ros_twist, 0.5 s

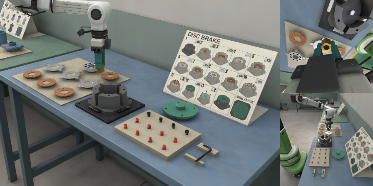R 702 -33 133, 0 0 -100, -84 -55 0, 32. Base. Camera -156 -1061 641, 66 61 -43, 69 -73 3

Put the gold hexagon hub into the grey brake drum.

twist: {linear: {x: -0.091, y: -0.200, z: -0.015}, angular: {x: 0.00, y: 0.00, z: -0.09}}
gripper: {position: 0.000}
cmd_vel: {linear: {x: 0.000, y: 0.000}, angular: {z: 0.000}}
